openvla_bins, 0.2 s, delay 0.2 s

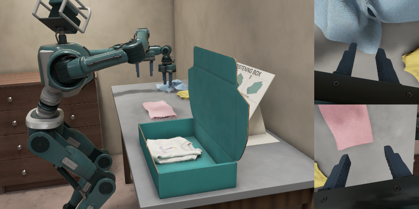R -65 -160 1617, 4 96 29, -97 10 -20, 60. L 68 -138 1953, 5 95 29, 75 16 -64, 34. Base. Camera 497, -4 -96 -29

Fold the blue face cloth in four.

128 128 128 128 128 128 139 128 135 130 128 128 128 80 128 128 128
